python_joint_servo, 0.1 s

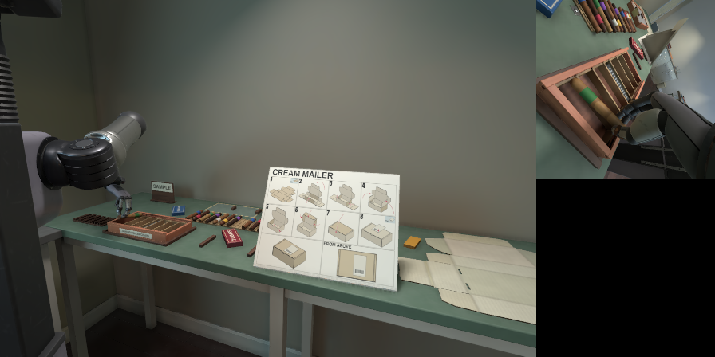R joints 111 6 40 77 132 93 -16, 452 -73 64, -18 10 -98, -51 -86 0, 10, tips 13 28 105, 20 51 105, 6 51 104, -8 35 49. Torso joints 793. Base. Camera -616 -473 411, 97 -14 -20, -14 -99 1
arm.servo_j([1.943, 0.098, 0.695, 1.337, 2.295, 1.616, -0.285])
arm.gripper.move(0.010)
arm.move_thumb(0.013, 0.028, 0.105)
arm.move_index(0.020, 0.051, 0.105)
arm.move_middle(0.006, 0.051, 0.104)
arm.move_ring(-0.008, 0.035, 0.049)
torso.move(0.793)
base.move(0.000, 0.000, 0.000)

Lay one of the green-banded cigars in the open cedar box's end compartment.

arm.servo_j([1.904, 0.087, 0.683, 1.320, 2.280, 1.587, -0.276])
arm.gripper.move(0.000)
arm.move_thumb(0.014, 0.034, 0.103)
arm.move_index(0.020, 0.048, 0.104)
arm.move_middle(0.006, 0.050, 0.104)
arm.move_ring(-0.008, 0.036, 0.049)
